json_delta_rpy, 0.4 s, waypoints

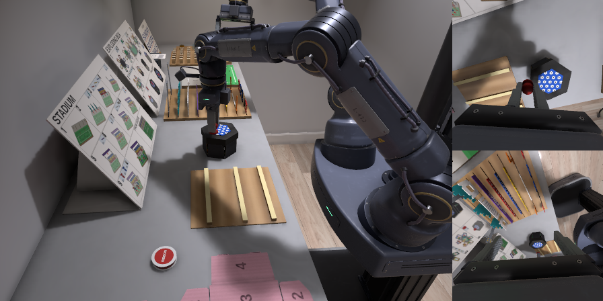R 385 -541 255, 15 40 -91, -94 34 0, 110. L 470 -161 124, 0 0 -100, -32 -95 0, 22. Base. Camera 491 612 567, -6 -82 -57, -100 7 1

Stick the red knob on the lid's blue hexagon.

{"right": {"position": {"x": 0.0, "y": 0.1, "z": 0.1}}, "left": {"position": {"x": -18.2, "y": -56.4, "z": -2.0}, "rotation": {"roll": -0.2, "pitch": -0.2, "yaw": 0.0}, "grip": 0.15}, "base": {"forward": 0.1, "left": -0.1, "turn_left": 0.0}}
